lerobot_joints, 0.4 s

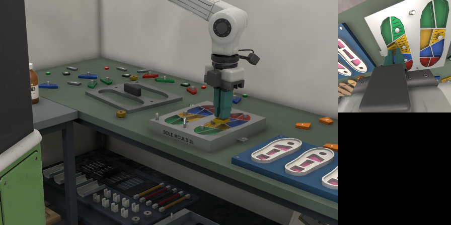R joints -10 72 117 100 -67 -68 117, 605 -262 70, 0 0 -100, 57 82 0, 10. Torso joints 467. Base. Camera -705 -481 531, 91 25 -33, 27 -96 1
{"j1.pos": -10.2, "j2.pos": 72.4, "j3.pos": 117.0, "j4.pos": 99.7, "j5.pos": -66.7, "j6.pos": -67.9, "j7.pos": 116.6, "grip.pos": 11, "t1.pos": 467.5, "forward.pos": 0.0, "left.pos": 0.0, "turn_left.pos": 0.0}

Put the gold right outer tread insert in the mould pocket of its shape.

{"j1.pos": -9.0, "j2.pos": 71.7, "j3.pos": 117.7, "j4.pos": 98.2, "j5.pos": -66.0, "j6.pos": -67.0, "j7.pos": 117.0, "grip.pos": 0, "t1.pos": 467.7, "forward.pos": 0.1, "left.pos": -0.1, "turn_left.pos": 0.0}
